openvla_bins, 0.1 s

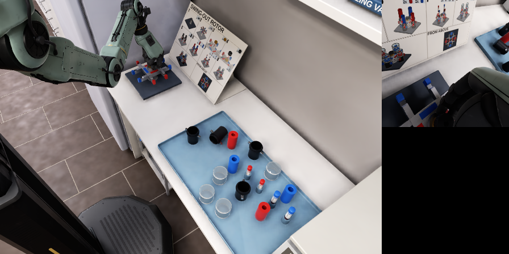R -187 -305 1305, -27 43 86, 78 62 -7, 25, tips 18 33 148, 31 76 150, 8 78 150, -14 52 67. Base. Camera 949, -2 -62 -79

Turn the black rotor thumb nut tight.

128 128 128 128 128 128 26 127 123 129 128 130 129 128 130 129 128 128 128 128 128 128
